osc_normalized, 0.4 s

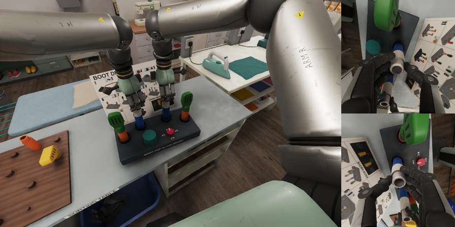R 604 -167 1071, -3 0 -100, -100 3 3, 24, tips 0 -20 145, 23 13 145, 0 22 146, -23 13 145. L 593 -22 1071, -1 -3 -100, 96 28 -2, 24, tips 0 20 145, 23 -15 145, 0 -22 146, -23 -14 145. Base. Camera 128 -27 1478, 65 -23 -73, -33 -94 0

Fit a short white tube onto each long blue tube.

[0.005, -0.001, 0.033, 0.000, 0.000, 0.000, 0.59, 0.000, -0.050, 0.013, 0.000, 0.009, 0.000, 0.000, 0.062, 0.011, 0.000, 0.012, 0.002, 0.006, -0.001, 0.033, 0.000, 0.000, 0.000, 0.58, 0.000, 0.042, 0.010, 0.000, -0.007, -0.001, 0.000, -0.054, 0.009, 0.000, -0.007, -0.001, 0.000, 0.000, 0.000]
